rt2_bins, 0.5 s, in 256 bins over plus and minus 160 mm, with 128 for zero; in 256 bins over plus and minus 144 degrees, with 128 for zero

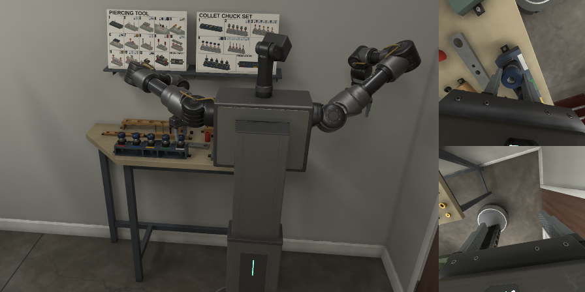R 452 -443 289, 0 0 -100, 0 -100 0, 110. L 456 397 107, 0 0 -100, -76 65 0, 40. Base. Camera -1379 35 1032, 88 8 -46, 10 -100 1

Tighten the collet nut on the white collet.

0 128 128 128 128 128 128 0 128 128 128 128 128 149 127 128 128 128
